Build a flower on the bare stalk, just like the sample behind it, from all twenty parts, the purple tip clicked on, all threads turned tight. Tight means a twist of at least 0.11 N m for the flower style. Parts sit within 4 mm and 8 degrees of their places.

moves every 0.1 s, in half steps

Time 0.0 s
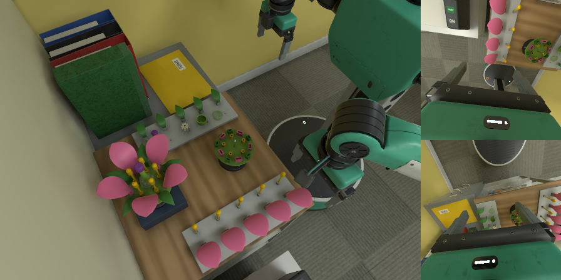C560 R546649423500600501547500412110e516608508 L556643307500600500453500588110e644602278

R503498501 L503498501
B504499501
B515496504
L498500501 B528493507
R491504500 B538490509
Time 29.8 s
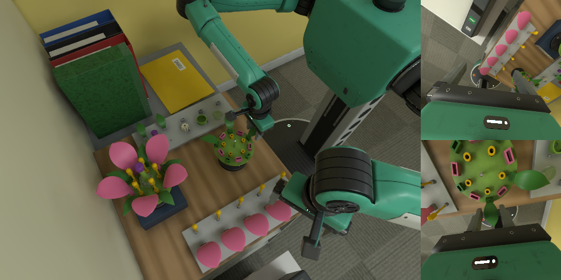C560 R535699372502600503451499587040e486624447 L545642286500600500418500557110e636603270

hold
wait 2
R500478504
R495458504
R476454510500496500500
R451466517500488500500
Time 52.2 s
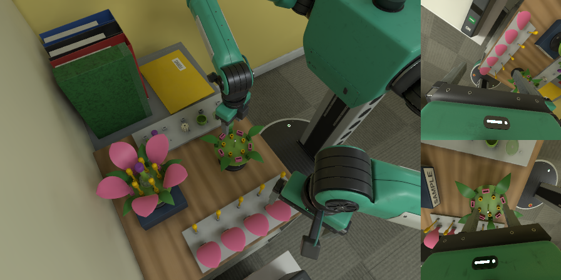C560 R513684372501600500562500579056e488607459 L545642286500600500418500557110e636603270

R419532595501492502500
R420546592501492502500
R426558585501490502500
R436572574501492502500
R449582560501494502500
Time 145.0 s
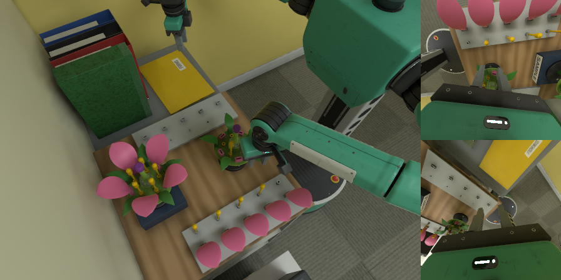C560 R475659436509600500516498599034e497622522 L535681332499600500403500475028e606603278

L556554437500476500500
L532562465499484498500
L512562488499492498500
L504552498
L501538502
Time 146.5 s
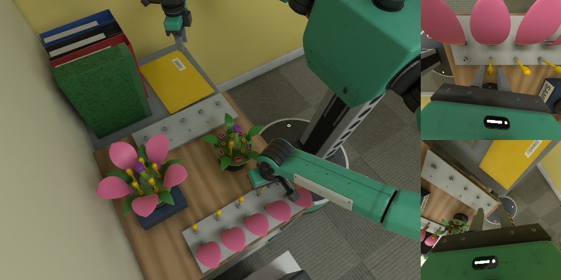C560 R475660436509600500516498599034e497622522 L540706325500600500406500466028e610616273

L503514501
hold
hold
L502498499500500500472
hold
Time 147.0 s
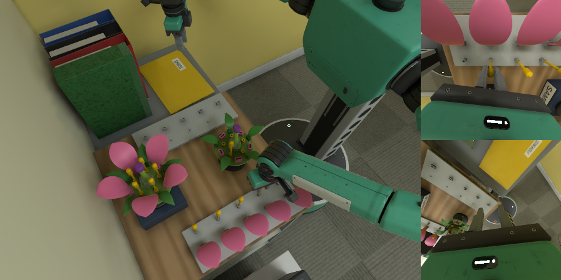C560 R475659436509600500516498599034e497622522 L540708325500600500406500466013e610617273

hold
hold
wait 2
L503474501
L501444502501496502500
L501412502501482502500
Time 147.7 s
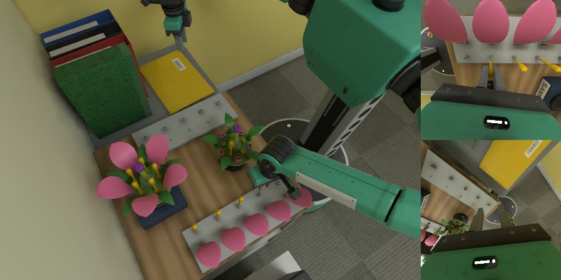C560 R475660436509600500516498599034e497622522 L540700325500600500407500463013e611614273

L500392509500466500500e515448508
L491388531502450499500e494438521
L478398555502436499500e470436535
L467422578500432500500e445442547
L459446593500434500500e427450556
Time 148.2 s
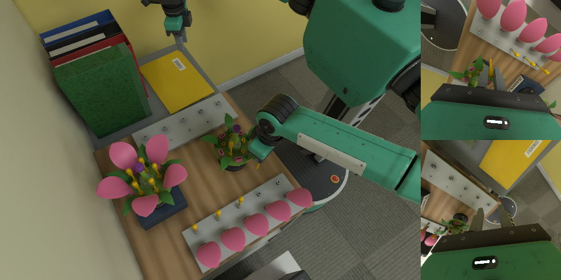C560 R475659436509600500516498599034e497622522 L534674339500600500439500421013e608598280

L460472595500442500500e423464557
L465494584501454502500e429478555
L476520561501470502500
L485538538501484502500
L494542516
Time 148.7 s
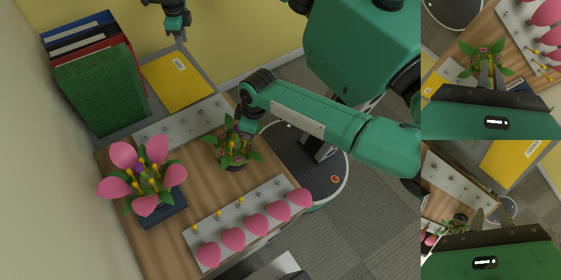C560 R475660436509600500516498599034e497622522 L527678356499600500466499406013e591593292

L499532503
L504522500
L504514500
hold
L502502499
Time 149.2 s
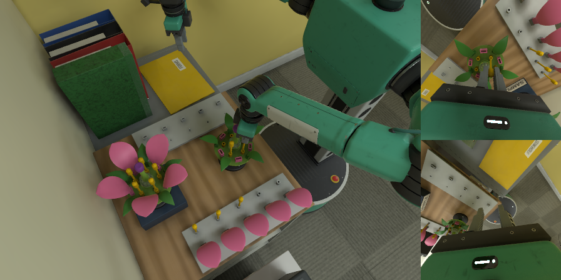C560 R475660436509600500516498599034e497622522 L527683356499600500466500406013e588596292

hold
hold
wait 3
L504502498
L504506498499500498500
L504508500
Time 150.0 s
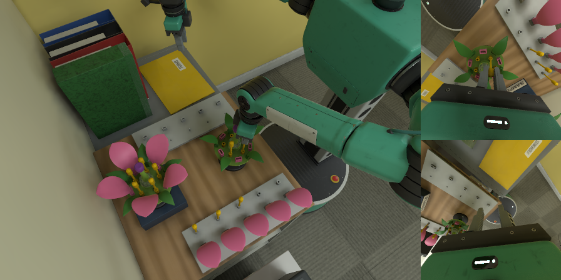C560 R475660436509600500516498599034e497622522 L527684356500600500466500406013e588597292

L504508500
L504508498
L502508499
L502506499
hold
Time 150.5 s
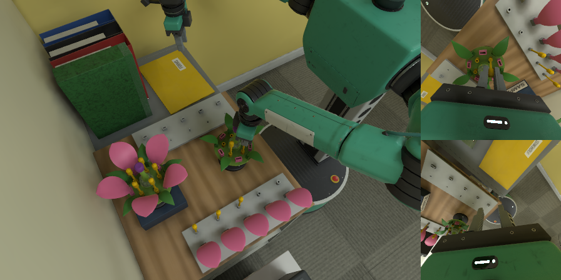C560 R475660436509600500516498599034e497622522 L527686356500600499466500406013e587598292

hold
hold
L502506499
L502514499
L502512499
L504506498500500500511
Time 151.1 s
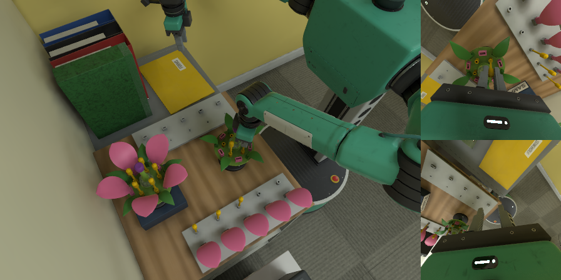C560 R475660436509600500516498599034e497622522 L527688356500600500466500406014e587599292

hold
hold
hold
hold
hold
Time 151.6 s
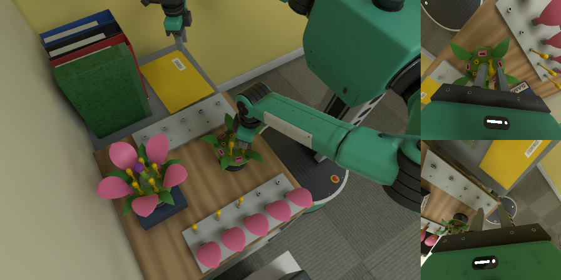C560 R475660436509600500516498599034e497622522 L527689356500600499466500406024e587599292

hold
hold
hold
hold
hold
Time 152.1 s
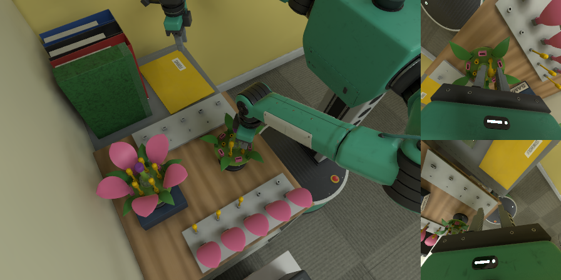C560 R475660436509600500516498599034e497622522 L527689356500600499466500406024e587599292

hold
hold
L503474501
L502448499e512474503
L502444490500498500500e520472499
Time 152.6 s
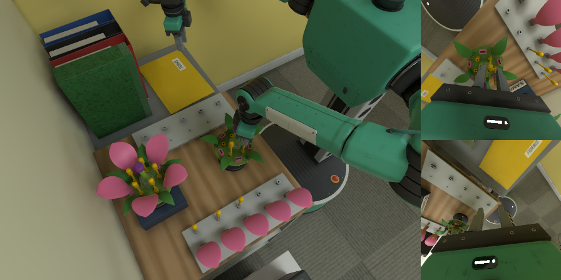C560 R475660436509600500516498599034e497622522 L527682356500600499466499406024e588596292

L502454477500494500504
L498476441500486500500
L493496403500478500500
L491514382500474500500
L492526379501470502500
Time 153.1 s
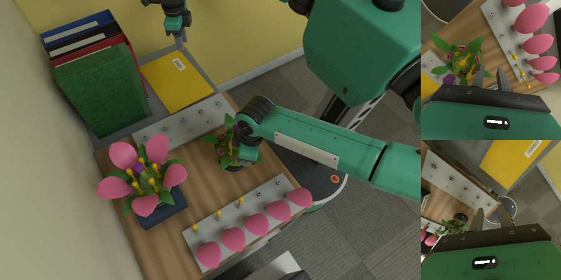C560 R475659436509600500516498599034e497622522 L525680334500600500483500401028e598597285

L495542389501470502500e533530468
L494552405500474500500
L494558434500484500500
L497558462500492500500
L501548484498496501500
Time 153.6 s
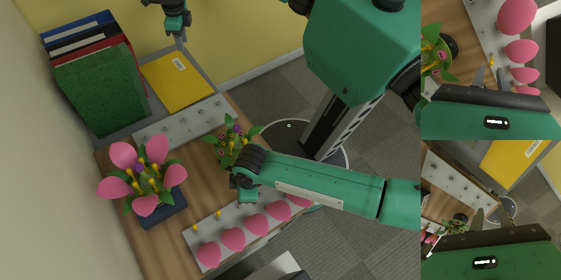C560 R475660436509600500516498599034e497622522 L523695315501600501500501400028e603606279

L503536496
L503524501
L503514501
L503506501
hold
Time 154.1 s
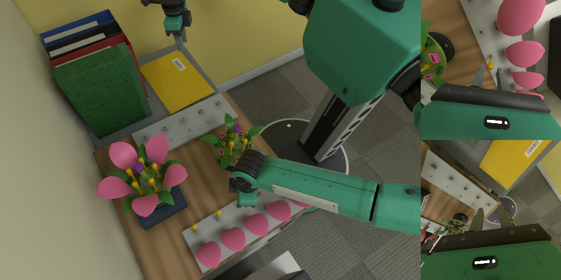C560 R475659436509600500516498599034e497622522 L523700315500600500500500400028e602609278

hold
L502512499
L502524499
L503530501
L503528501
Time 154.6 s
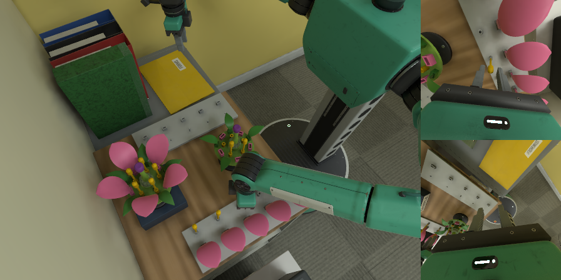C560 R475660436509600500516498599034e497622522 L523705315500600500500500400028e601611278

L503520501
L502512499e489502505
L502504499e493500503
hold
hold
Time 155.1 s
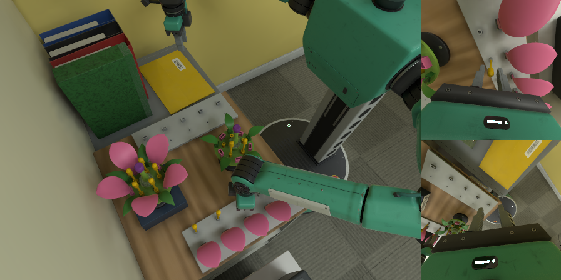C560 R475659436509600500516498599034e497622522 L523707315500600500500500400028e600612278

L502498499500500500472
hold
hold
hold
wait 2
L503474501
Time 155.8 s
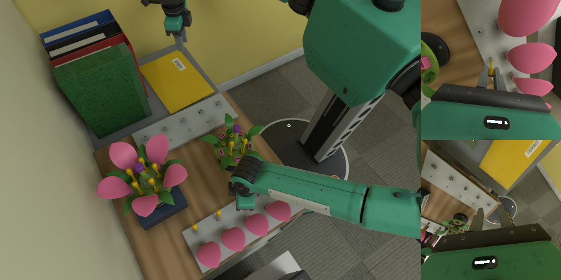C560 R475660436509600500516498599034e497622522 L523707315500600500500500400013e600612278

L504444503
L505412506500494500500
L504392513500486500500
L503384525500474500500e512440516
L505386538500466500500e506432526
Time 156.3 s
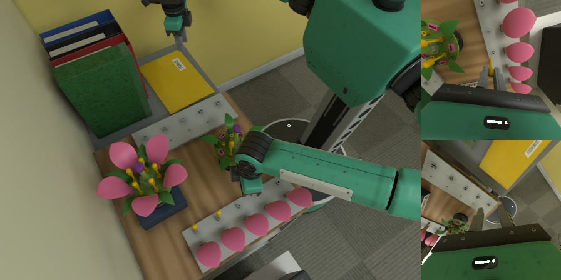C560 R475659436509600500516498599034e497622522 L523681319499600500515500401013e605601280

L508390554500460500500
L510396566501456497500
L510408580501454497500
L509424591500454500500
L510448604500454500500
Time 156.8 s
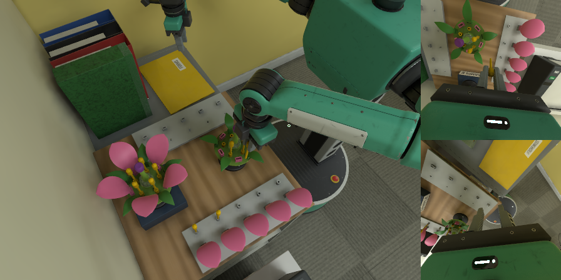C560 R475659436509600500516498599034e497622522 L525657340500600499554499416013e604584290

L512472612500456500500e464452562
L510510608500458500500e455464562
L511546597502460499500e447482557
L508572572502468499500
L507584546502478499500
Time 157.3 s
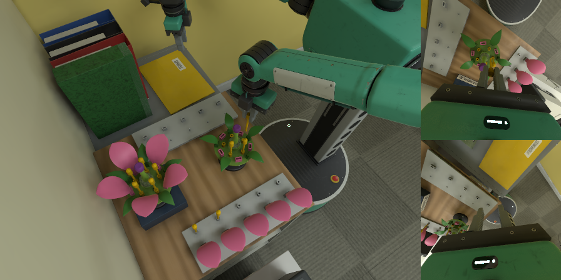C560 R475660436509600500516498599034e497622522 L527667365501600499580498439013e592575305

L505578524501488502500
L504562509501494502500
L504546503
L503534501
L502522499
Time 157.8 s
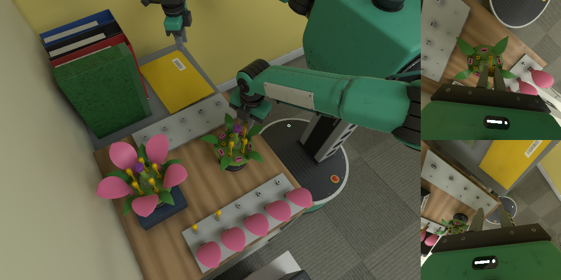C560 R475659436509600500516498599034e497622522 L528681367501600500582499443013e584581308

L502512499
L504504498
hold
hold
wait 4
L503504501
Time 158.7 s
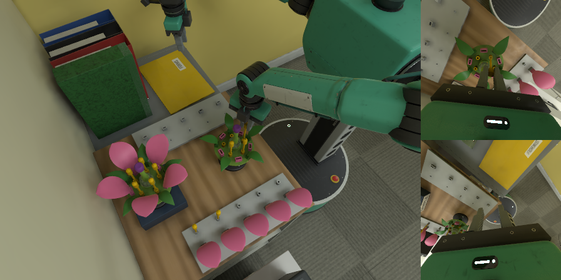C560 R475660436509600500516498599034e497622522 L528682367501600500582499443013e584581308

L503510501
L502510499
L504508498
L504510498
L504510498
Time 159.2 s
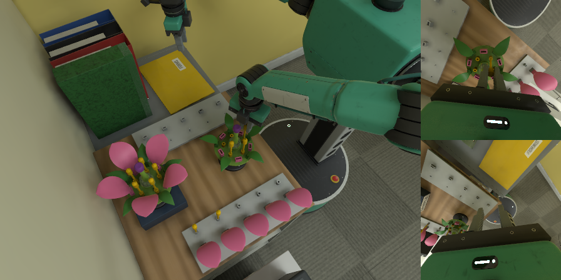C560 R475660436509600500516498599034e497622522 L528685367501600500582499443013e583583308

L502506499
hold
hold
hold
L503506501
L502514499
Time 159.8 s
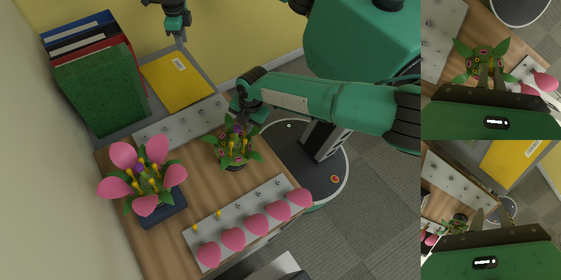C560 R475659436509600500516498599034e497622522 L528687367501600500582499443013e582583308

L502514499
L502506499498500501511
hold
hold
hold
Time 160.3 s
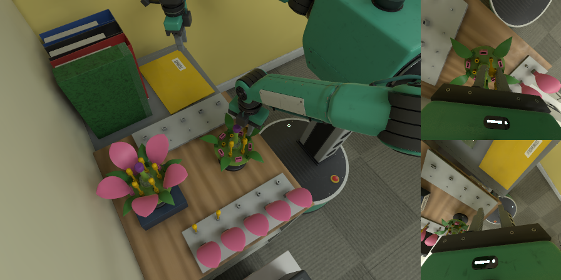C560 R475660436509600500516498599034e497622522 L527689367501600499582499443024e581584308

hold
hold
hold
hold
L504470500
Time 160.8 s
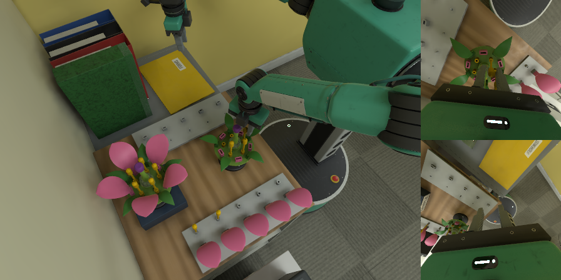C560 R475660436509600500516498599034e497622522 L527689367501600499582499443024e581584308

L504442500
L504426498
L501426488
L489442459502504499500
L476462423502506499504e529508464
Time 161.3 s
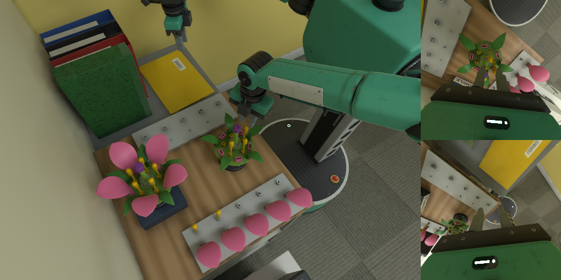C560 R475659437509600500516498599034e497622522 L526672363501600499581499442024e589579305

L466484394500514500500
L459500380501522502500
L459516375501526502500
L460524377500526500500
L462534381498526501500
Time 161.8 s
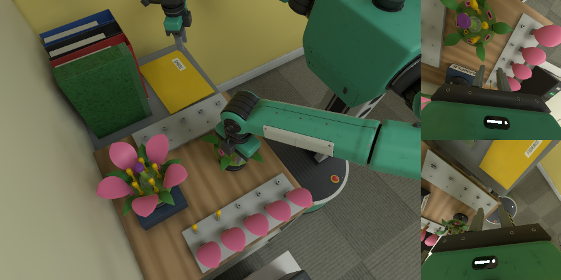C560 R475660436509600500516498599034e497622522 L515673332501600500569500427028e595589292

L462544385499524503500
L466558394499518503500e490556478
L471568408498510501500e482554486
L480570436498504501500e479548493
L490568465
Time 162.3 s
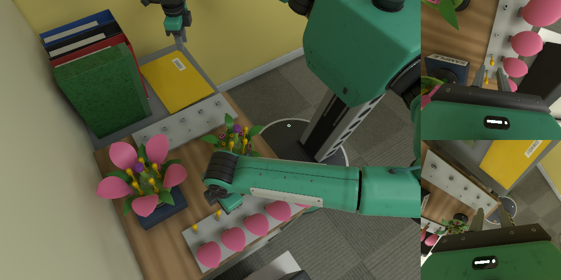C560 R475659436509600500516498599034e497622522 L506689306501600500558500418028e593603286

L497554486
L500540496
L500524500
L501516502
L503506501
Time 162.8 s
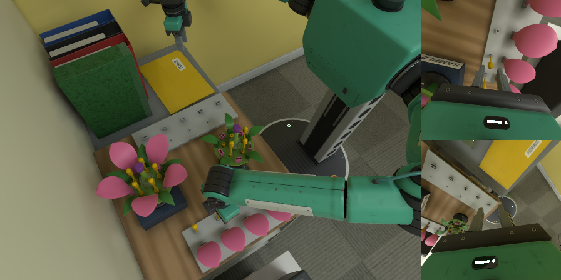C560 R475659436509600500516498599034e497622522 L505699304500600500558500418028e591608285

hold
hold
L502498499
L502500499
L503512501
L504524500
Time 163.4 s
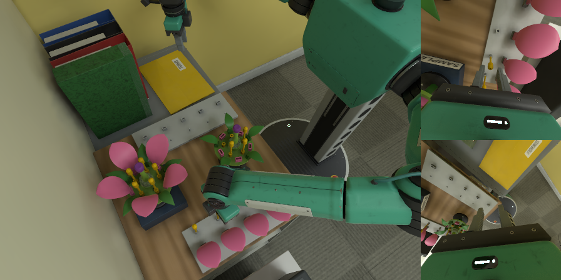C560 R475659436509600500516498599034e497622522 L505701305500600500558500418028e590609285

L504530500
L503528501
L502520499
L502512499
L503506501
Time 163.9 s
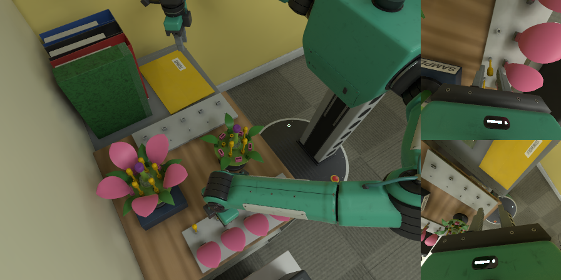C560 R475660436509600500516498599034e497622522 L505707304500600500558500418028e589613285

hold
hold
L502498499500500500472
hold
hold
